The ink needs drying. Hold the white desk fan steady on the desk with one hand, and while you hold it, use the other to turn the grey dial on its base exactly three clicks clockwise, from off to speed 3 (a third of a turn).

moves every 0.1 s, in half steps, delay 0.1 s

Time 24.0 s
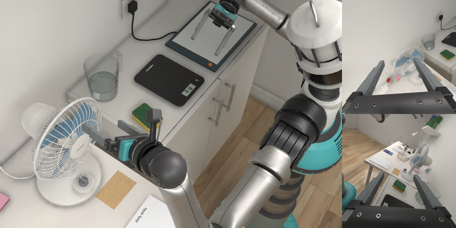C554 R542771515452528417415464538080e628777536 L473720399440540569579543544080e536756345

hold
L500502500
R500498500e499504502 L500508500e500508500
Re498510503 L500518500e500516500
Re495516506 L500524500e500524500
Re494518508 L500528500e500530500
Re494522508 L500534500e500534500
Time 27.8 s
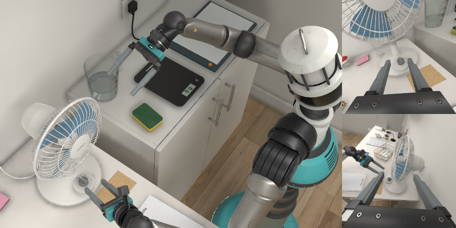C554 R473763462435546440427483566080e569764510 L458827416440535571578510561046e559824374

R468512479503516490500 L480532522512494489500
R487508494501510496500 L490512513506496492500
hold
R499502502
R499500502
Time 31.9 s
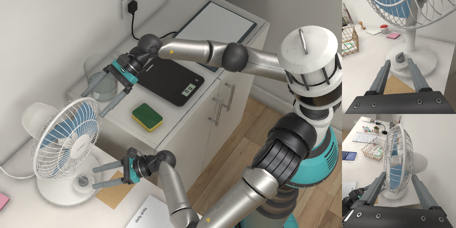C554 R458772452433552447432486572070e562760493 L456834428407536489488499599046e535808371

R501500498500500500497 L497500510500464500500e513544592
R500500497500500500497 L497500508500464500500e512532594
R500500497500500500497 L495498509502464501500e508520593
R500500497500500500497 L494498511502464501500e504512595
R500500497500500500497 L494500508500464500500e504502595
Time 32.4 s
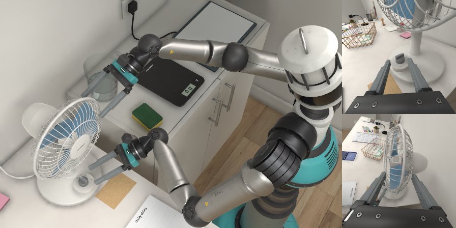C554 R458772452433552447433486573070e562760494 L455834430418536456453499588046e537818401

R501500498500500500497 L494500508500466500500e502490591
R500500497500500500497 L497498508500474500500e498486573
R500500497500500500497 L498498506500482500500e497486549
R500500497500500500497 L499500502500490500500
R501500498500500500497
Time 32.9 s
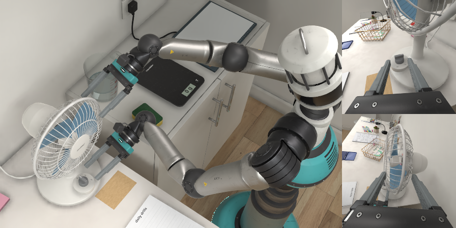C554 R458772452433552447433486573070e562760493 L454834432431536438433500574046e537815416

R501500498500500500497
R500500497500500500497
R500500497500500500497
R500500497500500500497
R501500498500500500497 L498502499
R501500498500500500497 L492504494
R500500497500500500497 L486508486
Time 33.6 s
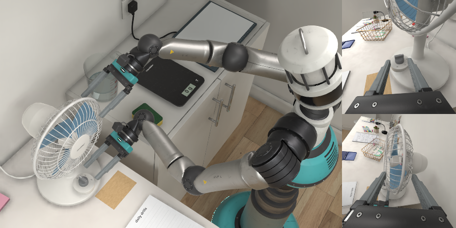C554 R458772452433552447433486573070e562760494 L453834432432536437432500573046e537815417

R500500497500500500497 L476514478499502502500
R500500497500500500497 L472518475
R500500497500500500497 L476514478500502500500
R501500498500500500497 L483508486
R500500497500500500497 L491504493
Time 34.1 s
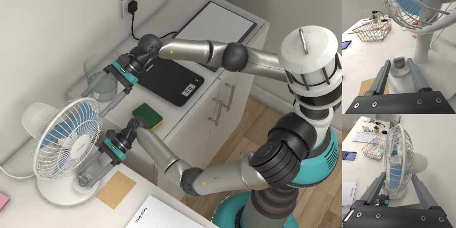C554 R458772452433552447433486573070e562760494 L447838427431536437433500574046e535814415

R500500497500500500497
R500500497500500500497
R500500497500500500497 L500500500500500500496
R501500498500500500497
R501500498500500500497 L501500498500500500496
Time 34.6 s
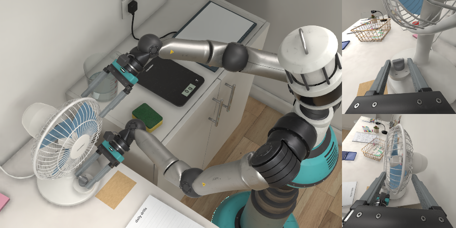C554 R458772452433552447433486573070e562760493 L447838426431536437433500574042e535814415

R500500497500500500497
L501500498500500500496
R500500497500500500497
R501500498500500500497 L500500500500500500496
R501500498500500500497
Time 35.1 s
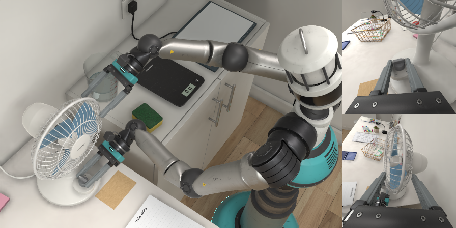C554 R458772452433552447433486573070e562760493 L447838426431536437433500574034e535814415

R500500497500500500497 L500500500500500500496
R500500497500500500497
R500500497500500500497 L500500500500502500496
R500500497500500500497 L499500502500510500500
R500500497500500500497 L499500502500520500500
L499502502500528500500
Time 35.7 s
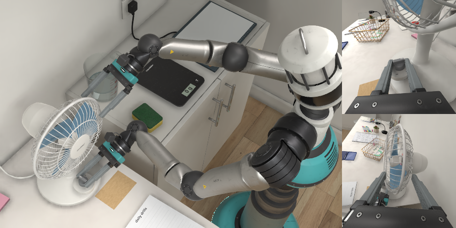C554 R458772452433552447433486573070e562760493 L447838426428536441437500578031e536815413

R500500497499500502497 L499502502500534500500e515518430
R500500497499500502497 L498502503500536500500
R501500498500500500500 L498504503500538500500
L498504503501538498500
R500500497500500500497 L499504502501536498500
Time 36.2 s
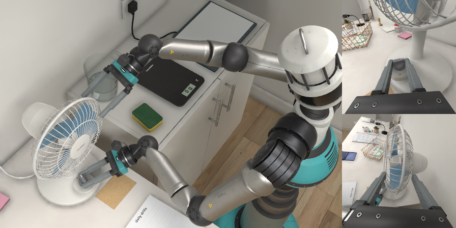C554 R458772452432551447433486573070e562760494 L446838427412535468465500594031e540820395

R500500497500498500497 L499504502501536498500e505486427
R500500497500498500497 L499506502500536500500
R500500497500500500497 L500506503500536500500
R500500497500500500497 L500506503500536497500
L500506503500538497500
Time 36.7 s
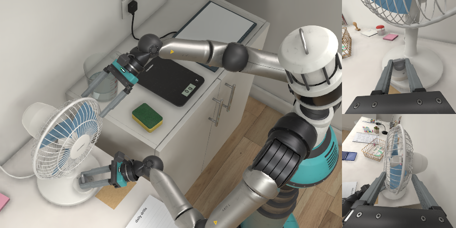C554 R458772452433551447432487572070e562760494 L446838427406535499499500600031e542816375

L500506503500538497500
L499506504500536500500e482442439
L500506503500536500500e470426445
L500508503500536497500
L500508503500536497500e483444466
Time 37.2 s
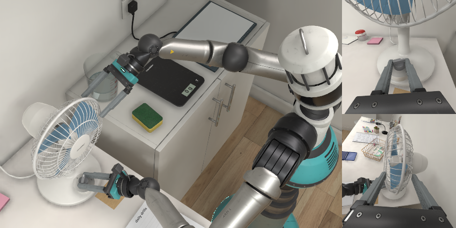C554 R458772452433552447432487572070e562760494 L446837428412534532534500594031e539802358

L499506502498536499500e482448475
L499506502498538499500
L499506502498538499500e492476491
L500504503500536500500
L499504504500536500500
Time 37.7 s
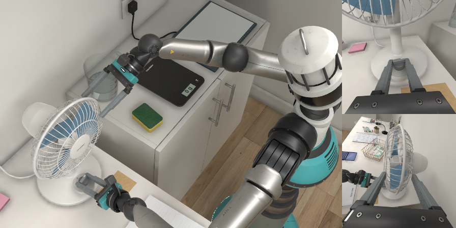C554 R458772452433552447432487573070e562760494 L447838429429535561565500576031e536790351

L499504504498536499500e503528518
L499506504498536499500
L499506504498536499500
L498506503500536500500
L498506503500536500500
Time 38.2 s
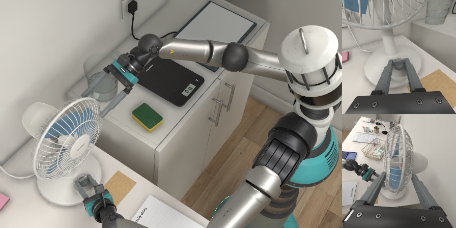C554 R458772452433552447432487572070e562760494 L447838429454536581587500549031e536796356

L498506503498534499500
L498506503498534499500
L496506502498528499505
L496504502498520499500
R500500497500500500497 L496504502499510502500
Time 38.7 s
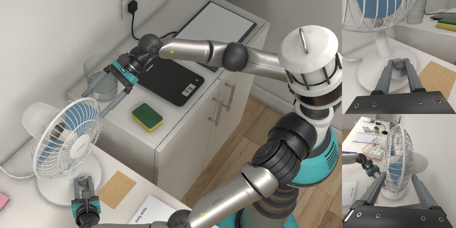C554 R458772452433552447432487572070e562760494 L448838429482535592598499520031e524796372

R500500497500500500497
R500500497500500500497
R500500497500500500497
R500500497500500500497
R500500497500500500497
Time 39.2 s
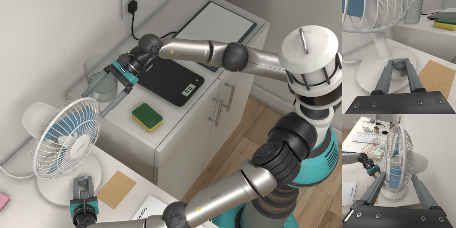C554 R458772452433552447432487573070e562760494 L448838429484535592599500517031e521794377

R500500497500500500497
R500500497500500500497
R500500497500500500497
R500500497500500500497
R500500497500500500497
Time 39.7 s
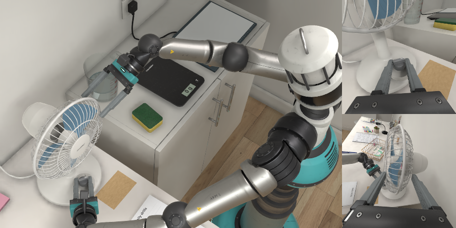C554 R458772452433552447432487573070e562760494 L448838429484535592599500517031e521794377

R500500497500500500497
R500500497500500500497
L496504502498498499519
R500500497500500500497
L497502500500500500500
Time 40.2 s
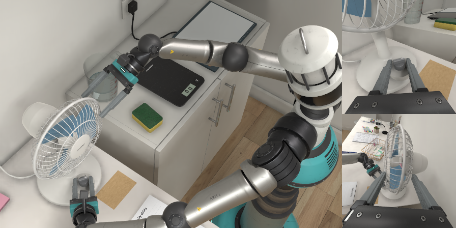C554 R458772452433552447432487573070e562760494 L448838429484536592599499517041e521794377

R498500499500500500497
R500500497500500500511
L501494486
L506486464
R507496508 L510476439
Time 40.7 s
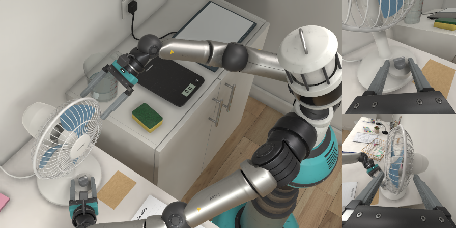C554 R458772452433552447432487572080e562760494 L448837427484535592599500517050e521794377

R516488515 L513470423
R528478525 L513472429
R539470531 L510478446
R544468535e523510551 L506488469
R544468535
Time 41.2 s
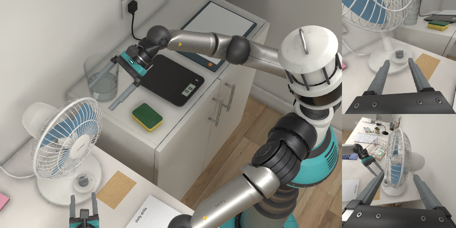C554 R465767457433552447433486573080e565761502 L451831410484535592599500517050e524790366

R536474529 L500500497
R527480521
R514488511
hold
hold
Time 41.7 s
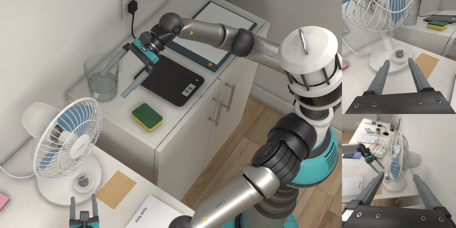C554 R472761463433552447433486573080e570762511 L451831410484535592599500517050e524790365

hold
hold
hold
hold
hold
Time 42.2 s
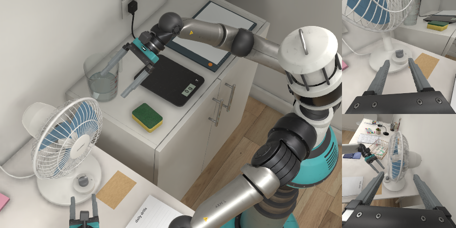C554 R472761463433552447433486573080e570761511 L451831410484535592599500517050e524790366

hold
hold
hold
hold
hold
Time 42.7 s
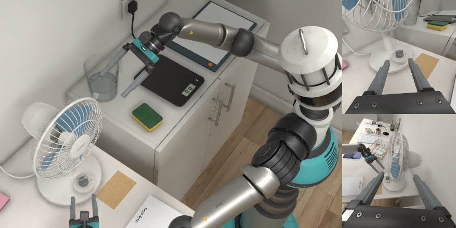C554 R472761463433552447433486573080e570761511 L451831410484535592599500517050e524790366

hold
hold
hold
hold
hold
